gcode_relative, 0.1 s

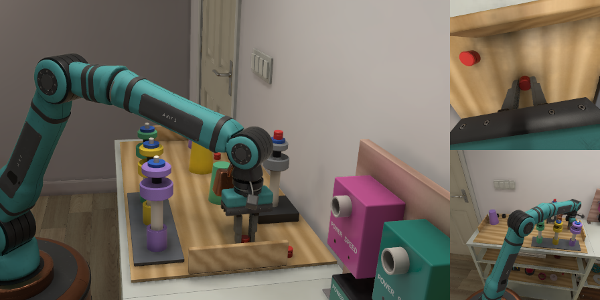R 886 -130 848, 0 0 -100, -81 -59 0, 23. Base. Camera 1163 -1150 1436, -29 90 -33, 95 32 4

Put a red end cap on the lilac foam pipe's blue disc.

G91 G1 X-0.1 Y0.0 Z17.3 A0.0 B0.0 C0.0 S14.7
